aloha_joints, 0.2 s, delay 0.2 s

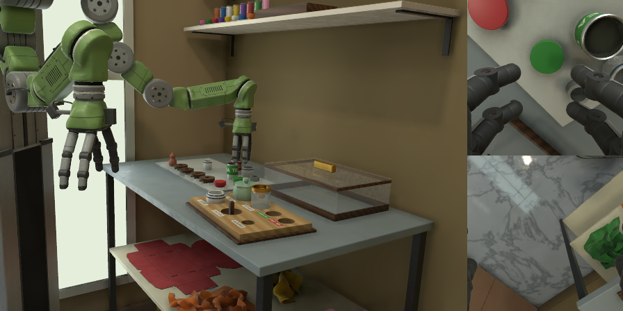R joints 36 -41 72 85 111 159 -15, 323 -373 209, 0 0 -100, 0 100 0, 126, tips 18 -74 147, 18 74 147, -18 74 147, -18 -74 147. L joints 25 18 19 64 136 125 20, 525 403 103, 0 -1 -100, 2 100 -1, 42, tips 19 29 147, 18 -29 147, -18 -28 147, -18 28 147. Torso joints 842. Base. Camera 737 -1198 429, -15 97 -19, 99 16 3
[0.436, 0.319, 0.325, 1.109, 2.381, 2.185, 0.350, 0.33, 0.019, 0.029, 0.147, 0.018, -0.029, 0.147, -0.018, -0.028, 0.147, -0.018, 0.028, 0.147, 0.630, -0.709, 1.261, 1.483, 1.932, 2.770, -0.270, 1.00, 0.018, -0.074, 0.147, 0.018, 0.074, 0.147, -0.018, 0.074, 0.147, -0.018, -0.074, 0.147, 0.842, 0.000, 0.000, 0.000]

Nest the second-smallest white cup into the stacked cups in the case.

[0.576, 0.589, 0.170, 0.855, 2.499, 1.966, 0.380, 0.33, 0.019, 0.029, 0.147, 0.018, -0.029, 0.147, -0.018, -0.029, 0.147, -0.018, 0.029, 0.147, 0.629, -0.709, 1.262, 1.483, 1.931, 2.770, -0.270, 1.00, 0.018, -0.074, 0.147, 0.018, 0.074, 0.147, -0.018, 0.074, 0.147, -0.018, -0.074, 0.147, 0.842, 0.000, 0.000, 0.000]
